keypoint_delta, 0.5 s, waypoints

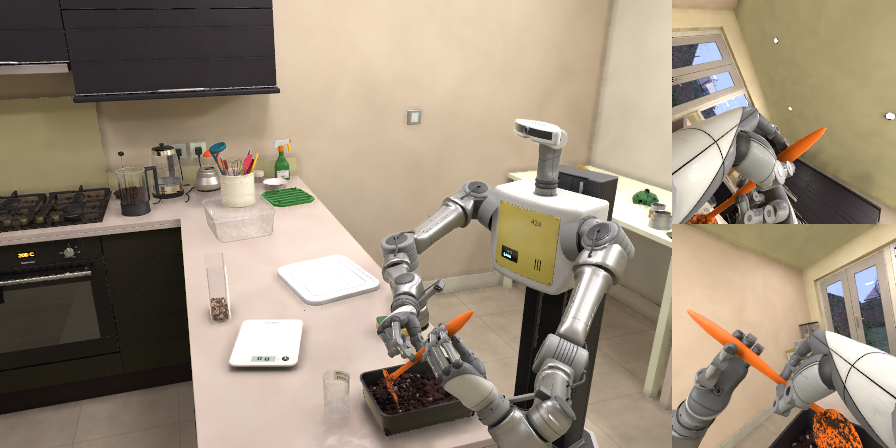R 151 636 944, 28 50 -82, -73 -45 -52, 0, tips 18 40 122, 20 62 124, 7 49 68, -11 46 60. L 203 563 929, -27 -44 86, 74 48 48, 6, tips 17 -41 133, 23 -63 134, 6 -63 134, -12 -62 131. Base. Camera 791, -1 34 94, 100 2 0

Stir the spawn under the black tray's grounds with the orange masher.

R499500500500500500500500500t502512496i502486493m500500500r500500500 L500500500495498497504504502t493467483i498521491m500509495r500505498 B500500500
